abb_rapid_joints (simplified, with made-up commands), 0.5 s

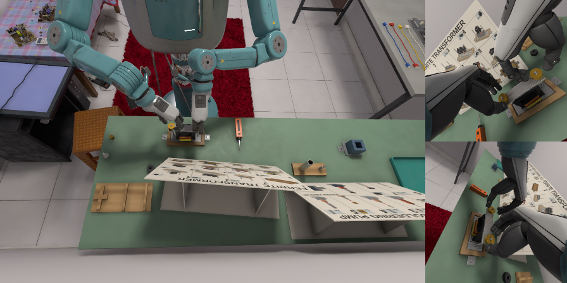R joints 56 22 -60 90 59 -64 -11, 495 -16 911, 0 -2 -100, 42 91 -1, 30, tips 15 24 124, 24 69 125, 7 69 125. L joints 49 23 -61 106 17 -89 64, 498 80 913, 0 -1 -100, -100 -3 0, 29, tips 16 -25 124, 24 -69 125, 6 -69 125. Torso joints 350. Base. Camera 868 86 1558, -42 6 -90, 3 100 6
T_ROB_R: MoveAbsJ [56.0,21.5,-60.5,89.6,59.2,-64.3,-11.1], v10, fine, tool0;
T_ROB_R: g_MoveTo 30.2;
T_ROB_R: Set_thumb [15.1,24.1,124.0];
T_ROB_R: Set_index [24.3,69.4,125.0];
T_ROB_R: Set_middle [6.7,69.4,124.9];
T_ROB_L: MoveAbsJ [49.4,23.1,-61.3,106.0,16.9,-89.4,64.1], v10, fine, tool0;
T_ROB_L: g_MoveTo 29.0;
T_ROB_L: Set_thumb [15.5,-24.9,124.4];
T_ROB_L: Set_index [23.9,-68.7,125.3];
T_ROB_L: Set_middle [5.9,-69.3,125.5];
Set_torso [349.7];
Set_base [0.0,0.0,0.0];

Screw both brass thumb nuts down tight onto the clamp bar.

T_ROB_R: MoveAbsJ [60.8,17.5,-62.2,73.8,81.0,-68.2,-48.0], v150, fine, tool0;
T_ROB_R: g_MoveTo 29.9;
T_ROB_R: Set_thumb [15.1,23.7,124.5];
T_ROB_R: Set_index [24.3,68.6,124.9];
T_ROB_R: Set_middle [6.8,69.4,124.9];
T_ROB_L: MoveAbsJ [47.6,13.3,-60.4,98.3,5.9,-104.9,82.0], v80, fine, tool0;
T_ROB_L: g_MoveTo 29.4;
T_ROB_L: Set_thumb [15.7,-25.6,124.5];
T_ROB_L: Set_index [23.9,-67.9,125.3];
T_ROB_L: Set_middle [5.9,-69.4,125.5];
